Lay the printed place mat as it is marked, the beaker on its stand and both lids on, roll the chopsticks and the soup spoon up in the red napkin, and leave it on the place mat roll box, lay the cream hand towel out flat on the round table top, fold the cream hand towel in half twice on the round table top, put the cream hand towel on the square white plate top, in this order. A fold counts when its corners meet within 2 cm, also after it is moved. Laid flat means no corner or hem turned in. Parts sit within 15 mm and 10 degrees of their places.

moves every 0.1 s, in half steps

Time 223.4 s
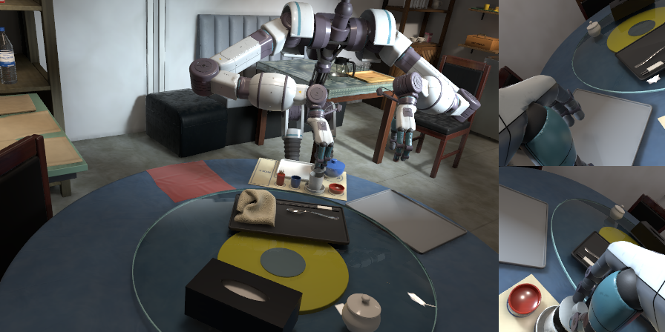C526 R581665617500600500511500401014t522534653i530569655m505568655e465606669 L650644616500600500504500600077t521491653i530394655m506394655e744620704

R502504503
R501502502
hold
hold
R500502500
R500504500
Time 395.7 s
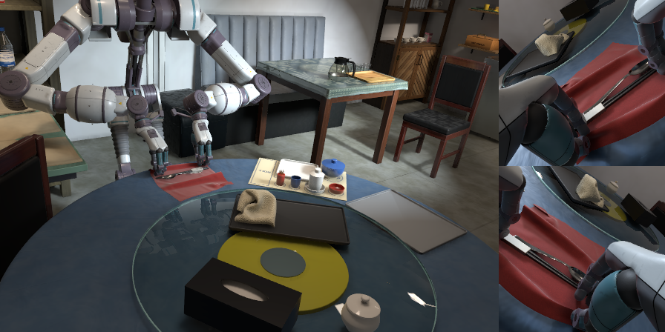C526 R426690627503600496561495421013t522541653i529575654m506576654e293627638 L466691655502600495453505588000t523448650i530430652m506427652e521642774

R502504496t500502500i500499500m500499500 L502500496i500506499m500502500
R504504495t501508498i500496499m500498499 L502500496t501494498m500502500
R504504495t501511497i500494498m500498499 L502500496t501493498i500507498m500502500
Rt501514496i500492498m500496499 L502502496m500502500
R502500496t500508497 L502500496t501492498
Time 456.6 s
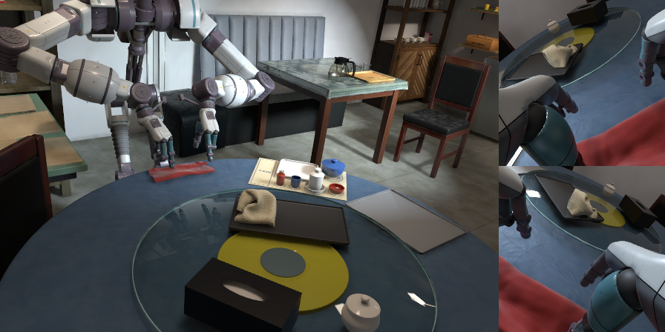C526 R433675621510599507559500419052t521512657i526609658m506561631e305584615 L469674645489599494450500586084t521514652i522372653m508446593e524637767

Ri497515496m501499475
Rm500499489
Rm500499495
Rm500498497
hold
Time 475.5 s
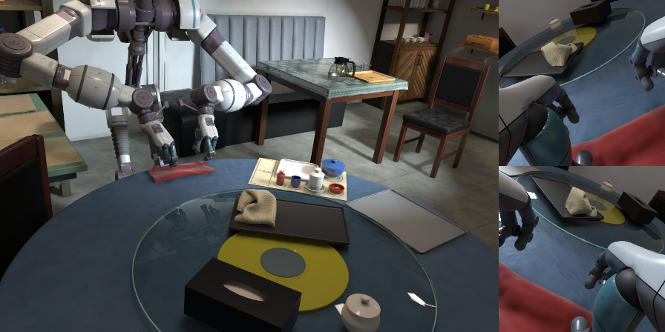C526 R437680620514599508556499417030t524523634i524594637m508554593e307589616 L468679640487599490447502585030t524477635i524407637m508446593e521640766

R503506498502502499500 L499506496498498501500
L499506496
R503504501 L498506497e501498497
R503504501499500498500 L501506497
R503508501 L501508497
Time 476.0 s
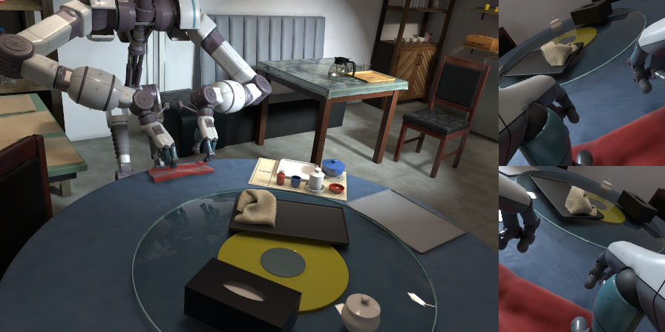C526 R438681620515598508555499417030t524523634i524594637m508554593e307590616 L468681639487599489446502584030t524477635i524407637m508446593e521640766

R502512499 L499514498
R502516499e504504499 L499518498
R500522500e504506499 L500524500
R500524500e504510499 L500524500
R500524500e504514502 L498524501
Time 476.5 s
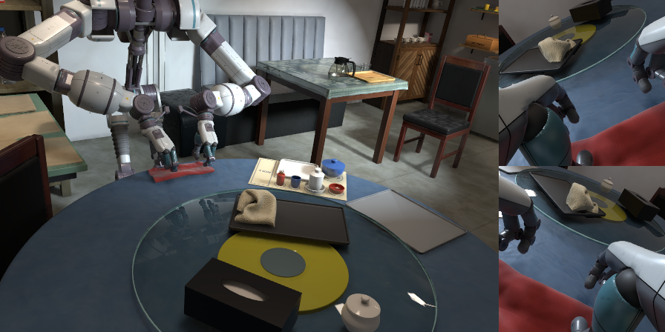C526 R438685620515598508555498417030t524523634i524594637m508554593e308592616 L468686639487599489446502584030t524477635i524407637m508446593e520642767

R500520500e502512503 L500520500
R500514500e501508502 L500514500498498501500
R500512500e503506501 L500512500
R500506500
hold
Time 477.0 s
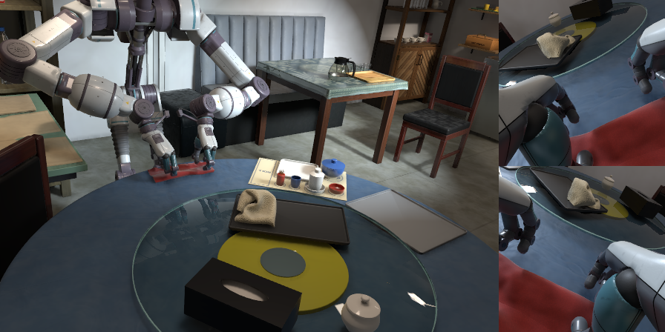C526 R438689620515598508555498417030t524523634i524594637m508554593e309594616 L468689639486598488445502584030t524477635i524407637m508446593e519643768

hold
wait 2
R500504500 L500502500
R500506500 L500506500
R500508500 L500510500
R500510500 L500512500
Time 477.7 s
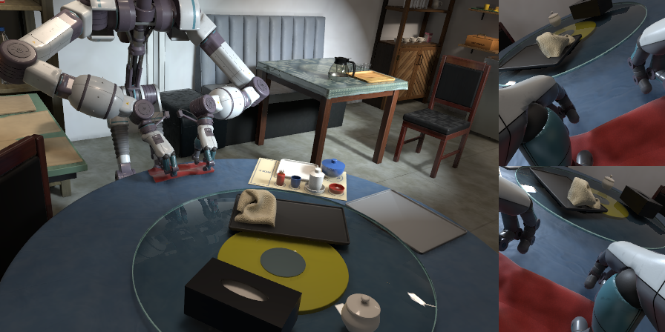C526 R438690620515598508555498417030t524523634i524594637m508554593e309594617 L468690639486598488445502584030t524477635i524407637m508446593e518644768

R500512500 L500512500
R500512500 L500512500
R500510500 L500510500
R501510502 L500510500
R500508500 L500510500
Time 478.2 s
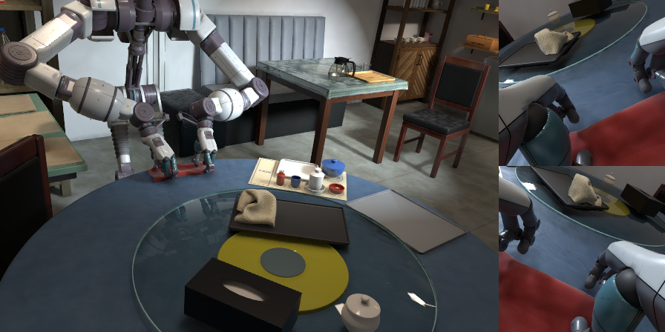C526 R438693620515598508555498417030t524523634i524594637m508554593e309596617 L468693639486598489445502584030t524477635i524407637m508446593e518645768

R500506500 L500508500
hold
R500502500
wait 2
R500502500 L500502500
R500504500 L500504500
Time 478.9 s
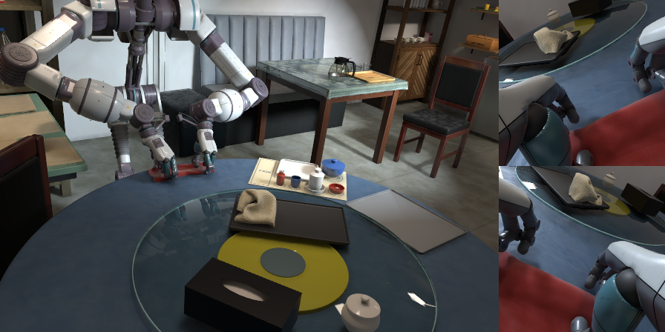C526 R438694620515598508555498417030t524523634i524594637m508554593e309597617 L468694639486598488445502584030t524477635i524407637m508446593e517645769

hold
hold
hold
R500502500 L500502500
R500504500 L500504500
hold
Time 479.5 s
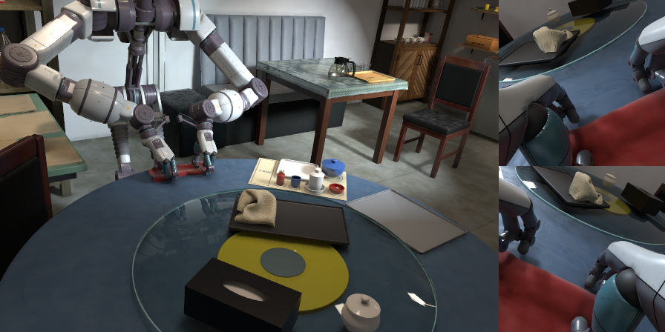C526 R438694620515598508555498417030t524523634i524594637m508554593e310597617 L468695639486598488445502584030t524477635i524407637m508446593e517645769

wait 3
R500502500 L500502500
R500504500 L500504500
hold
Lt499501500
hold
hold
R500502500 L500504500
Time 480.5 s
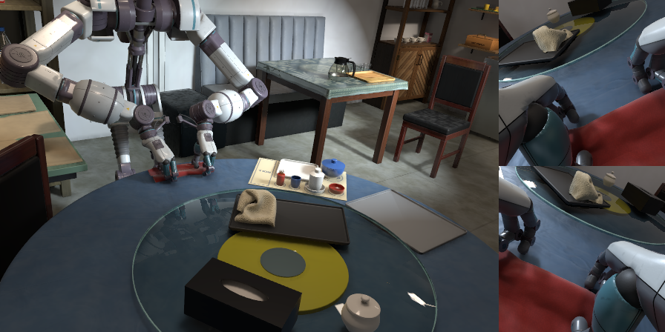C526 R438695620515598508555498417030t524523634i524594637m508554593e310598617 L468695639486598489445502584030t524477634i524407637m508446593e517645769

R500504500
hold
hold
hold
L500504500
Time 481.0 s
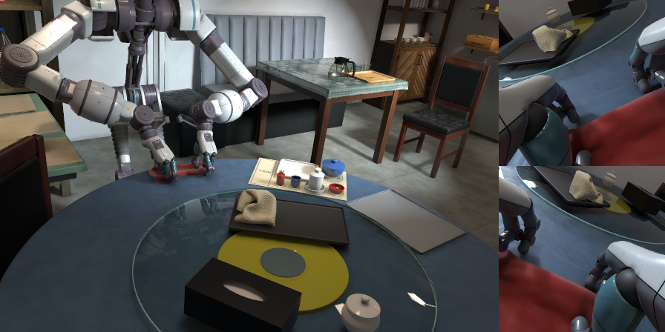C526 R438695620515598508555498417030t524523634i524594637m508554593e310598617 L468696639486598489445502584030t524477634i524407637m508446593e517646769

Rt501499501
R500502500 Lt500501501
R500498500 L502500499
Rt500501500i500499500 L502498499t500499500i500501500
R500498500t500503499i500497499m500500498 Lt500497499i500503499m500500498
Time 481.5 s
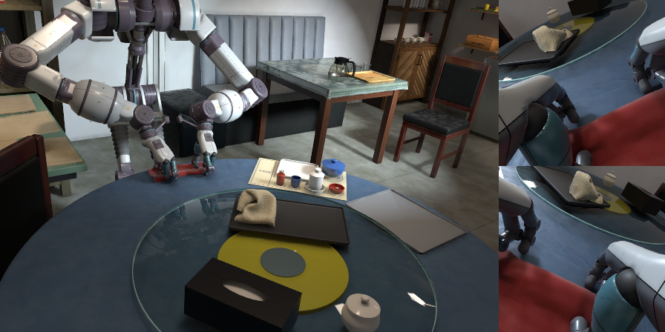C526 R438695620515598508555498417029t524523634i524593637m508554593e310598617 L468695639486598489445502584030t524476634i524407637m508446593e517645769

Rt500501499i500498499m500500499e501494497 Lt500495499i500505499m500501496
Rt500499500i499500500m500500501
Rt500501500i500499500m500500499 Lt500500499i500500499m500500502
Rt500500499i500500499m500500501 Lt500500499i500499499
Rt500499500i500501500 Lt500501500
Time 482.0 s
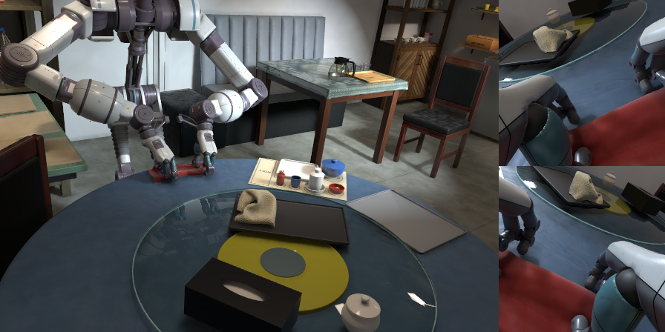C526 R438695620515598508555498417027t524525634i524591636m508554592e310597617 L468695639486598488445502584025t524473633i525410635m508446592e517646769

Rt500503499i500498499m500500499
Rt500501500i500498500m500501500
Rt500499500i500501500m500500501
Rt500503499i500497499m500500499
Rt500502500i500498500m500499500 Lt500499500
Rt500501500i500499500 Lt500497499i500502499m500500499
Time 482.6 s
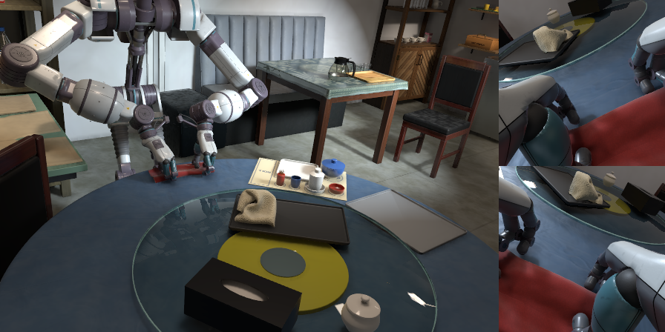C526 R438695620515598508555498417023t524527633i525589635m508554592e310597617 L468695639486598488445502584025t524473633i525410635m508446593e517646769

Rt500502500i500498500m500500499 Lt500499500i500501500m500499500
Rt501505499i501495498m500499496 Lt500499500m500500499
Lt500498500i500502500m500500498
Rt500504499m500500496 Lt500501500i500501500m500501500
Rt500503500i500498500m500500496 Lt500498500i500502500m500500499
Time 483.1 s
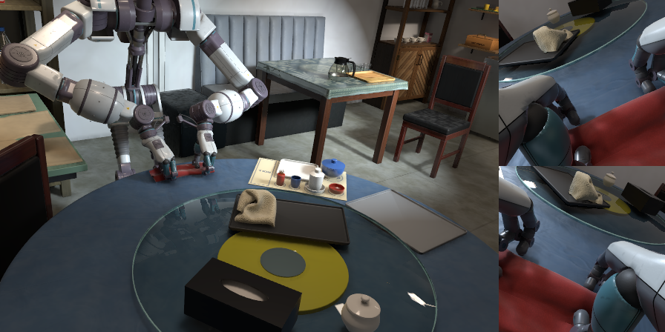C526 R438695620515598508555498417016t525532632i526584633m508553588e310597617 L468695639486598488445502584022t524471633i525412635m508446592e517646769

Ri500498500m500500496 Lt500499500m500500501
Rt500502500i500498500m500500496 Lt500499500
Rt500501500i500499501m500500496 Lt500498499i500503499m500500499
Rm500501498 Lt500498500i500502500m500500501
Lt500499500i500501500m500500501
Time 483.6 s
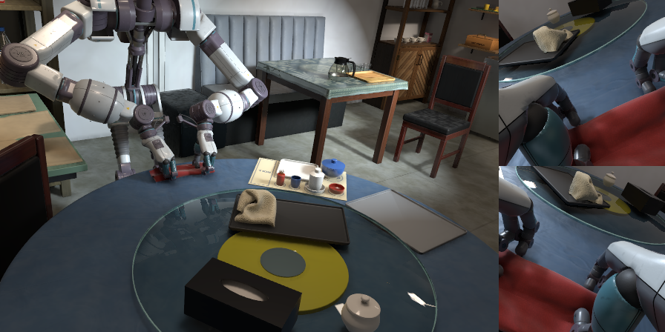C526 R438695620515598508555498417014t525534632i526583635m508554582e310597617 L468695639486598488445502584018t524469633i525415634m508446592e517646769

Ri500498500m500501502 Lt500498500i500502500m500500499
Rt500501500 Lt500499500i500501500m500500501
Rm500500502 Li500501500m500500499
Rm500500502 Lt500497499i500503499m500500497
Rt500501500i500499500 Lt500496499i500504499
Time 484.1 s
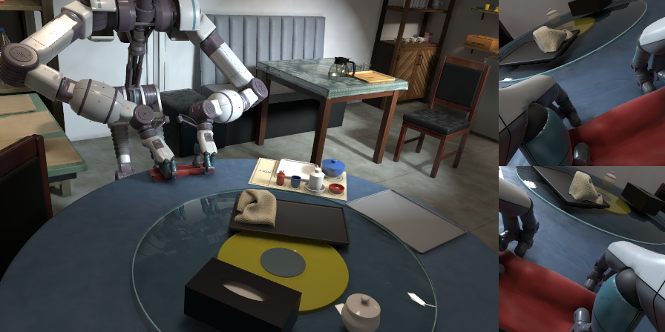C526 R438695620515598508555498417012t525535632i526581635m508554585e310597617 L468695639486598488445502584014t524466632i526418634m508446590e517646769

Lm500500496
Rt500501500i500499500 Lt500497500i500503500m500500496
Ri500499500 Lm500500496
Rt499502500 Lt500497500i500503500m500500496
Ri500499500 Lt500497499m500500496
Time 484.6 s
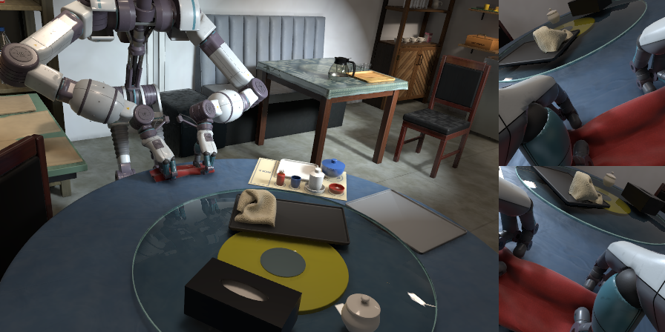C526 R438695620515598508555498417011t524536633i526580635m508555585e310597617 L468695639486598488445502584009t524463632i526421634m508446584e517646769

Rt500502500i500498500m500500499 Li500503499m500500496
Lt500498500i500502500m500499497
Lt500499500i500501500m500499499
Rt500501500i500499500 Lm500500501
Rm500500499 Lt500499500i500501500m500500503
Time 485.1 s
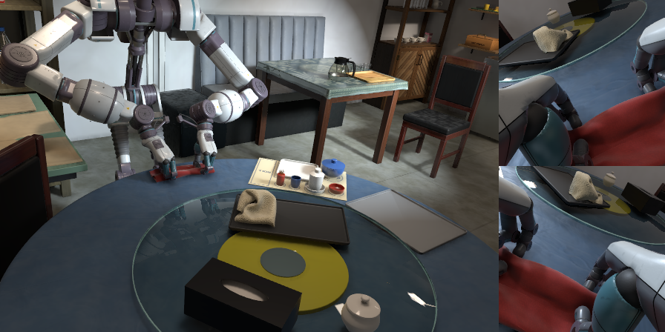C526 R438695620515598508555498417008t524538633i526578635m508555585e310597617 L468695639486598488445502584007t524462632i526422634m508445581e517646769

Rt500502500i500498500
Lm500500502
Rt500502499i500498499m500500499 Lt500498500i500502500
Rt500502499i500498499
Rm500500499
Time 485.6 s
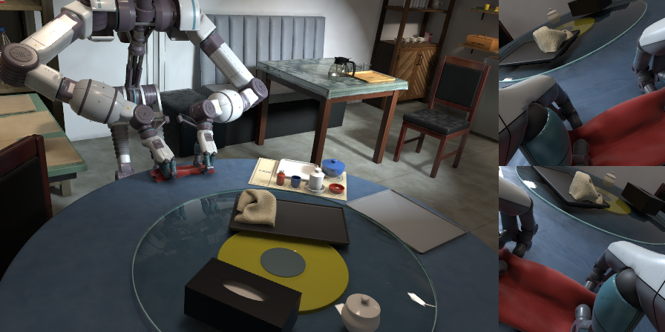C526 R438695620515598508555498417004t524540632i527576634m508555583e310597617 L468695639486598488445502584007t524461633i526423635m508445584e517646769

Rt500502500m500500499 Lt500497499i500503499m500500499
Ri500498500 Lm500500498
Rt500502500m500501499 Lt500496499i500504499m500500497
Rt500502500i500498500m500501499 Li501504499m500499497
Rt500502500i500498500m500500498 L500502500m500499497
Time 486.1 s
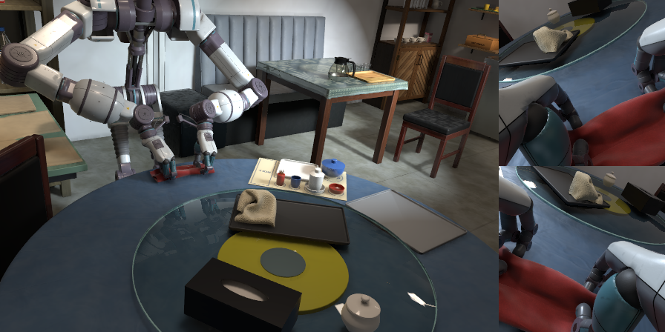C526 R438695620515598508555498417002t524542632i527574634m508555582e310597617 L468695639486598488445502584007t524461633i526423635m508444580e517646769

R500498500t500502500 Lt501495499i501505498
R500496500t500503499i500497499m500500499 L500500500
R502494499m500501499 L500494500
R502490499t500503499 L500490500
R500488500i500498500m500500499 L500488500e508490495
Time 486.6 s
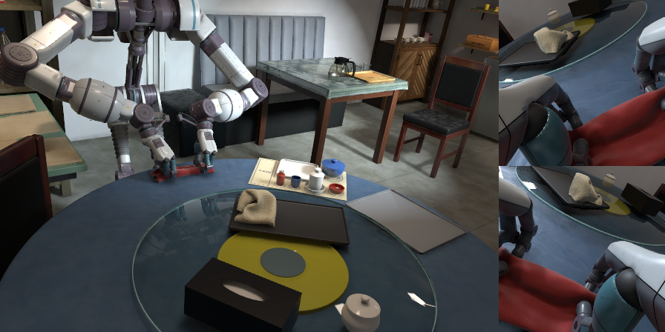C526 R438693620515598508555498416000t524545631i527572634m508556580e310596617 L468694639486598489445502584005t524460633i527424635m509444579e517645769

R500486500t500502500 L500486500i500503499e508490495
R500486500i500498500 L500484500t500498499i500502500m500500501
R500484500t500502500i500497499 L499486498i500501500m500501503
R500484500t500503500 L499484498m500501504
R500482500 L500482500i500502499
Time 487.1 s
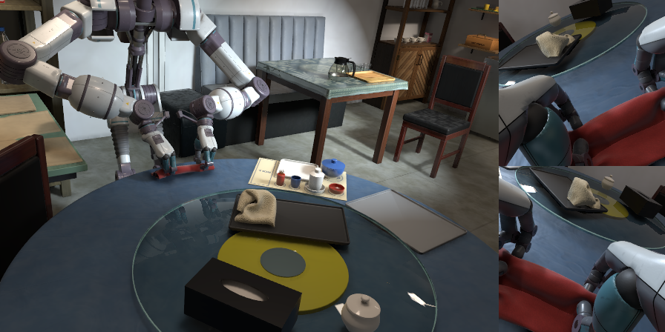C526 R438689620516598508555498416000t524546632i527571634m509556579e309595617 L468690639486598488445502584005t524460633i526424635m508445582e518644768

R500480500i500497499 L500480500m500500502
R500478500t501504499i501496499m500500499e498484497 L500478500
R500478500e498482497 L500476500
R500476500t500504498e498484497 L500476500
R498478501e496488498 L500478500
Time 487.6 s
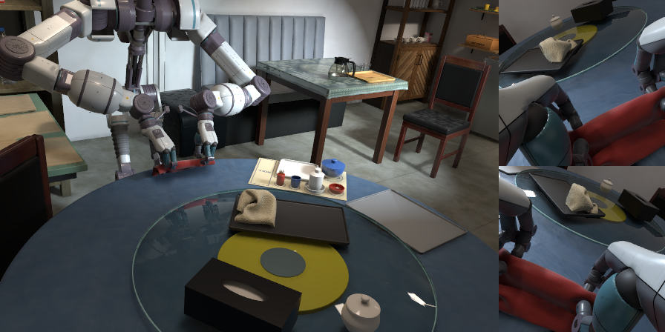C526 R438684620516598508555498416000t525546633i528570635m509556578e308591616 L468685639487598488445502584005t524460633i527424635m508445584e520642767

R498478501e496488498 L500480500
R500478500e496486498 L500476500
R500480500 L500480500
R500486500 L500486500
R500490500 L502492499
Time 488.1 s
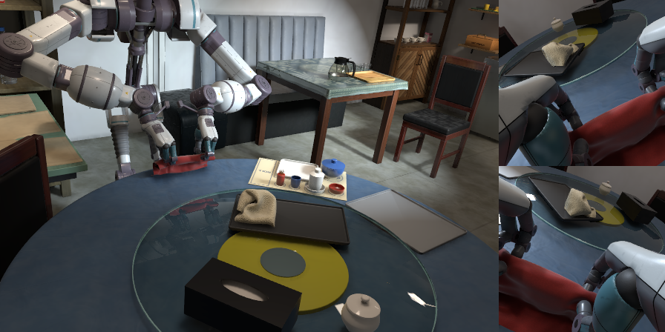C526 R438679620516598508555498416000t524546633i528571635m509556578e307588616 L468680639486598488445502584005t524460633i527425635m508445584e521641766

L500494500
hold
L500500500
hold
hold
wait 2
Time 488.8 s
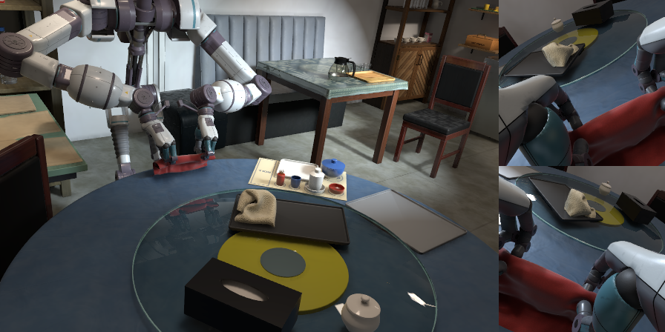C526 R438679620515598508555498416000t524546633i528571635m509556578e307588616 L468679639486598488445502584005t524460633i527425635m508445584e521641766

R502498499 L502498499
R502494496 L502494496
R505490492 L505490492
R507488488 L506486491
R510484486 L508482487
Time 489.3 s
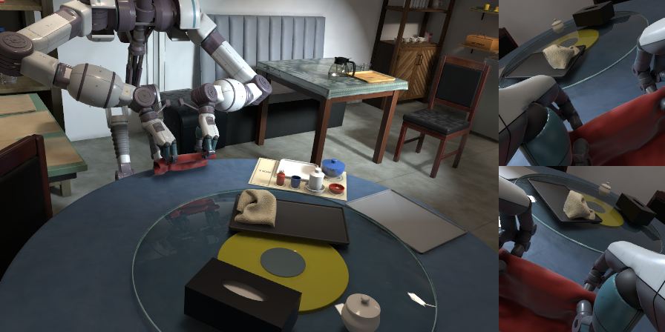C526 R439677618515598508555498416000t524546633i528570635m509556578e308587615 L469677637486598488445502584005t524460633i527425635m508445584e521640765

R511480483 L510480486
R512478482 L509480485
R511480483 L509480485
R511482481e508484495 L512480482
R513484480e511484495 L514482481e508484483
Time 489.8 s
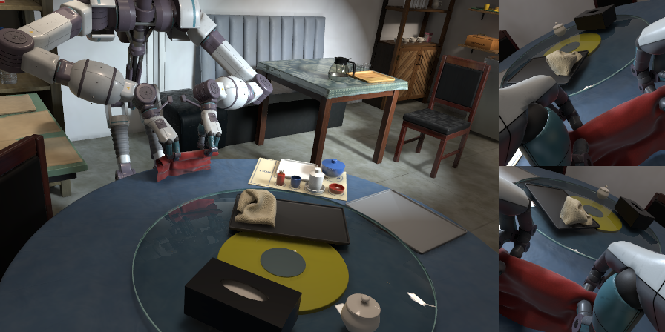C526 R442672614515598508555498416000t524546633i528570635m509556578e309584614 L472672634486598489445502584005t524460633i527425635m508445584e522638761

R516486477e513486494 L516486477
R516488477e514490496 L517488475
R517490475e514492496 L517492475
R519488474t500503499e514492496 L517490475
R517490475t500501499i500498499m500500501e514492496 L517490475
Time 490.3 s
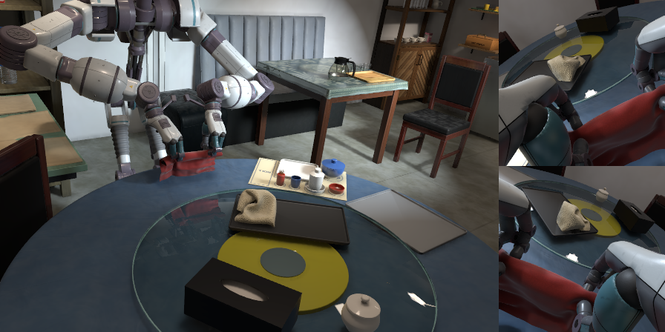C526 R446669607515598508555499416000t524546633i528570635m509556578e313581613 L476669627486598489445502584005t524460633i527425635m508445584e523636757

R516492473t500501500m500500503e514492496 L516490473
R519490474m500499505 L517490472
R517494475 L517496475
R518494476t500501500i500499500m500499512 L518496476
R515498476t500504500i500496500 L516498477m500500501
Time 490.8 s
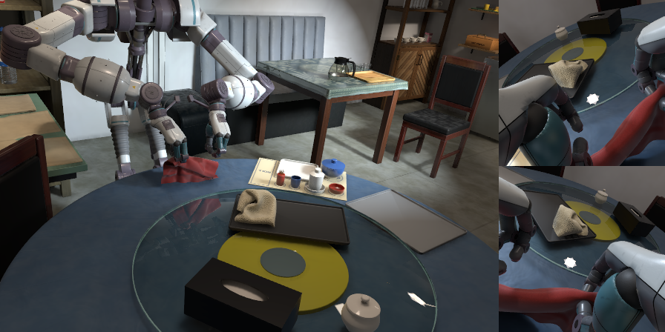C526 R450667601515598508555499417000t524546633i527570635m509554586e316580612 L480668621486598489445502584003t524459632i527426634m508445584e523634752

R515498476t500504500 L516500477500500500500t500498500i500501500
R514500474t500504500i501495500 L515502476t500500501i500500501m500501509
R516500477t500505500e517494496 L514502477t499497501i500503501
R516502477t500502499i500498499 L513502480t500496501i501504501
R512502482t501505497i501495497m500500497 L510504486t500496500i501505500
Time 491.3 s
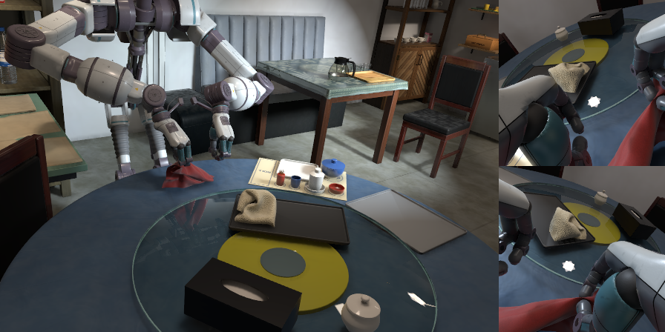C526 R455667595516598508555498417000t524548634i527569637m509554593e320579611 L484668615486598489445502584000t524455633i527429636m508446593e522634749

R507506486t501507496i501493496m500499496 L506506491t500496500i500505500
R504506495m500499496 L501506497t500496500i500505500
Rm500500496 L500504500
Rm500500496 Lt500496500
Rm500500496 Lt500499499i500502499
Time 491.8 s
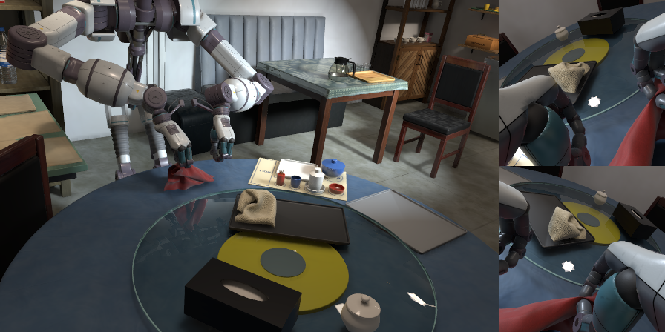C526 R455668594516598508555498416000t524548634i527568636m509554586e322580611 L485669614486598489445502584000t524451634i527434636m509446593e522634748

Rm500500496 Lt500498498i500503498m500500497
Rm500500496 Li501503498m500500496
Rm500500496 Lt500498499m500500496
Rm500501497 Lm500500496
Rm500501498
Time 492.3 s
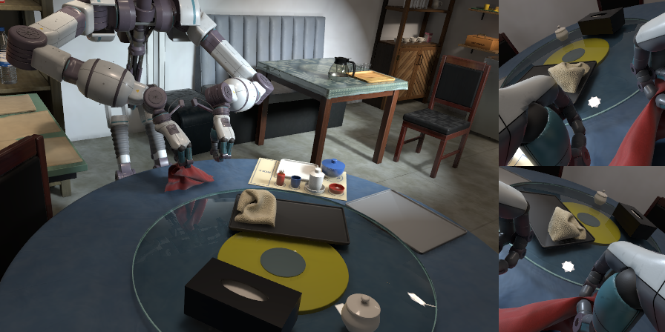C526 R455668594516598508555498416000t524548634i527568636m509554580e322580611 L485669614486598489445502584000t524451633i528435635m509446587e522634748

Rm500502498
Lm500500499
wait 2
R498502501
R498504501 Lt500502500i499498500m500500501
R496506505 L499500503t500511501i498488501m500500504
R494508506 Lt500517501i497481500m500500503
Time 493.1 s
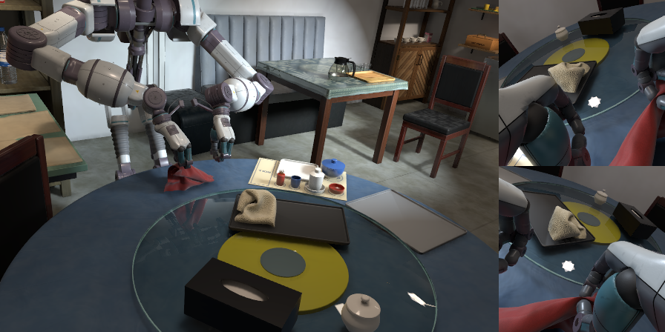C526 R455669594516598508555498417000t524548634i527568636m509556579e321581611 L485669614486598489445502584000t524454633i527431636m509446587e522634748

R493510507 L501500504t500517502i498482500m500500503
R491512508 L501500504m500500504
R491514508 L500500507t500504499
R489514509 L500498507
R489514509 L500498507502500499500
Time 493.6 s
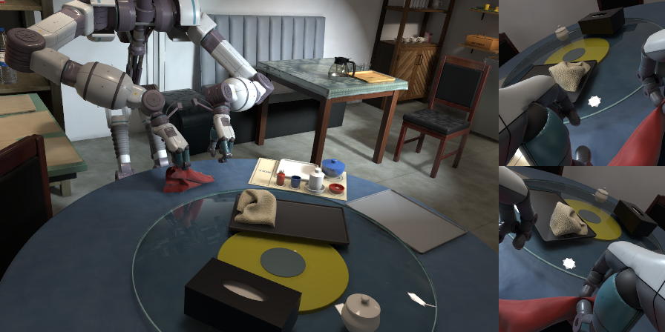C526 R453672596516598508555498417000t524548634i527568636m509556579e319583612 L485669616486598489445502584020t524470634i525413636m509446592e522634750

R489514509498502501500 L500500507
R489514509499504503500 L500500507
R492514510499504503500 L502500506
R490514511499504503500 L502500506
R490516511498504504500e503504501 L500500507
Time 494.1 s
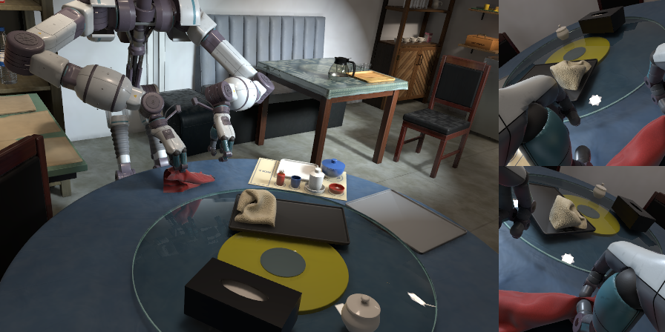C526 R450675599514599507553499415000t524548634i527568636m509556579e318585612 L485669617487599489445502584020t524470633i525413636m509446593e523634751

R489516509498504504500e503504501 L500500507
R490514511497504502500e501506502 L500498507
R489516512499504503500e498510501 L500502507503500501500
R489514509499504503500e500508500 L499500506
R489514509499504503500e501508502 L501500504
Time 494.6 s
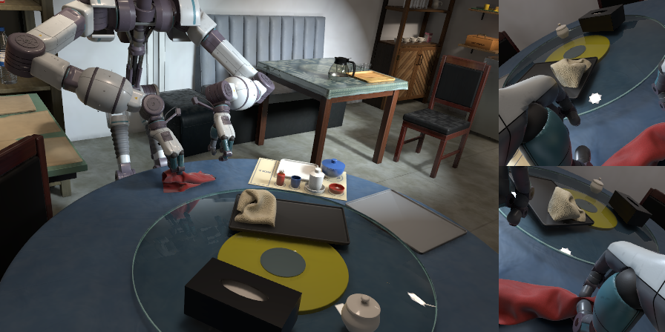C526 R447679601512599505550499413000t524548634i527568636m509556579e319587613 L485669619487599490445501584020t524470633i525413636m509446593e523634752

R490514511497504502500e501508502 L502498506
R490514511497506502500 L503498508
R490518514498506504500 L501502509
R490512511 L500498507
R491512508499504503500 L499498506
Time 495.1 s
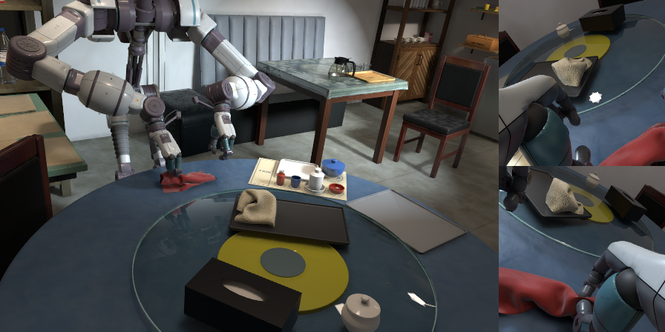C526 R445683604510599503546498411000t524548634i527568636m509556579e319589613 L485668621487599490445501584020t524470633i525413636m509446593e524634753

R489514509499504503500 L499500506502500499500
R490512511499506503500 L499500506
R492510513499506503500 L500498507
R492512513499504503500 L500500507
R492512513498504504500 L502498506
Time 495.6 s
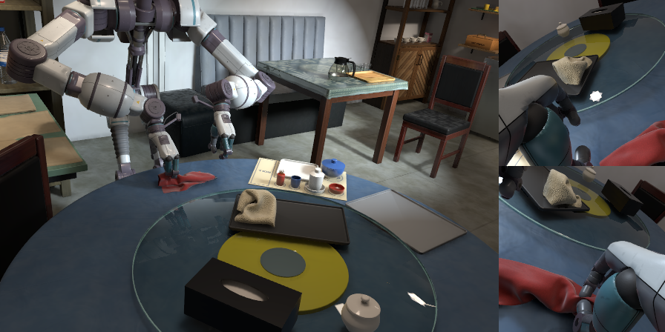C526 R442686607508600502542498409000t524548634i527568636m509556579e319592614 L485668623487599491445501584020t524470633i525413636m509446593e524633754

R490512511 L502500506
R490510511498506501500 L502500506
R490512511499506503500e503504501 L500500507
R490512511499506503500e507504500 L500500507
R493510512e506504501 L502498506502500499500
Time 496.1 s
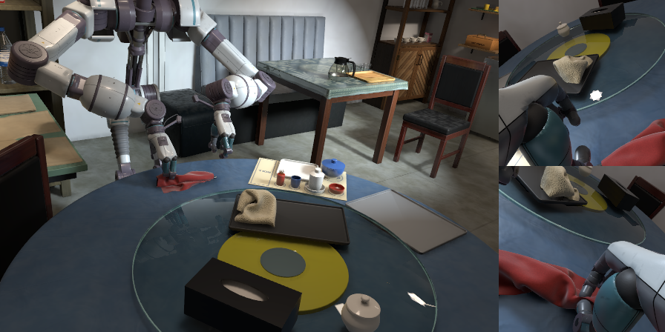C526 R440689609506600501538498408000t524548634i527568636m509556579e320594614 L485668624487599491445501584020t524470633i525413636m509446593e524633756

R493512512499502503500 L502500506
R495510508 L501498504
R494510506500502500500 L499500506
R496508505 L501500504
hold
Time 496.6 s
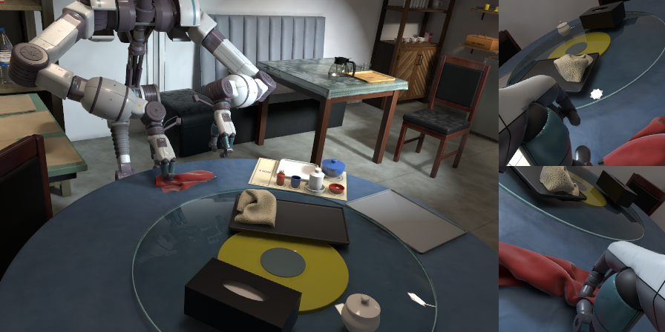C526 R438692611505600500537498407000t524548634i527568636m509556579e320596615 L485668626488599492445500584020t524470633i525413636m509446593e525633757

R499502503
R500502500 L498500501
R500502500
hold
hold
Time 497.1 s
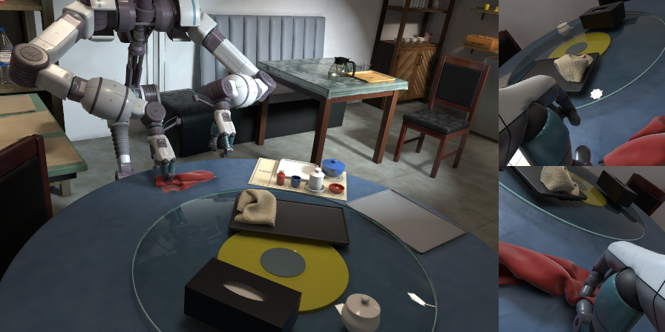C526 R438692611505600500537498407000t524548634i527568636m509556579e320596615 L485668626488599492445500584020t524470633i525413636m509446593e525633757

L500506500500502500500t500497500i500504500
L500512500t500499500i500502499
L498522501500504500500t501497499i501503498m500500498
L497530502500504500500t500498500i500502500m500499500
L496536505500506500500t500501500i500501500
